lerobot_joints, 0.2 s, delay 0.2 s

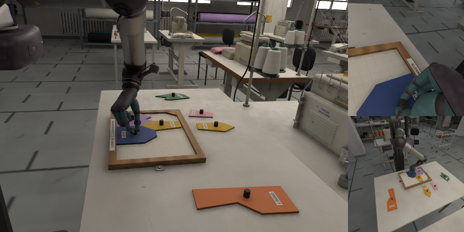R joints 23 91 51 99 90 -93 44, 411 -12 33, 25 -29 -92, -77 -64 0, 2, tips 16 34 124, 16 59 125, 7 44 68, -10 40 61, -20 39 55. Torso joints 887. Base. Camera 310 -785 427, 27 87 -40, 96 -27 4
{"j1.pos": 22.9, "j2.pos": 90.5, "j3.pos": 50.6, "j4.pos": 98.5, "j5.pos": 90.3, "j6.pos": -92.8, "j7.pos": 44.0, "grip.pos": 3, "thumb_x.pos": 15.8, "thumb_y.pos": 33.8, "thumb_z.pos": 124.2, "index_x.pos": 16.1, "index_y.pos": 58.5, "index_z.pos": 125.2, "middle_x.pos": 6.5, "middle_y.pos": 44.1, "middle_z.pos": 67.6, "ring_x.pos": -9.7, "ring_y.pos": 39.7, "ring_z.pos": 60.8, "little_x.pos": -20.2, "little_y.pos": 38.6, "little_z.pos": 54.8, "t1.pos": 887.0, "forward.pos": 0.0, "left.pos": 0.0, "turn_left.pos": 0.0}

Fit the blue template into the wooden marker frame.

{"j1.pos": 22.8, "j2.pos": 90.7, "j3.pos": 50.6, "j4.pos": 98.4, "j5.pos": 90.3, "j6.pos": -92.7, "j7.pos": 44.1, "grip.pos": 12, "thumb_x.pos": 15.4, "thumb_y.pos": 26.6, "thumb_z.pos": 124.4, "index_x.pos": 15.1, "index_y.pos": 65.7, "index_z.pos": 125.6, "middle_x.pos": 6.5, "middle_y.pos": 43.9, "middle_z.pos": 68.3, "ring_x.pos": -9.7, "ring_y.pos": 39.7, "ring_z.pos": 61.7, "little_x.pos": -20.8, "little_y.pos": 39.1, "little_z.pos": 55.8, "t1.pos": 886.8, "forward.pos": -0.1, "left.pos": 0.1, "turn_left.pos": 0.0}
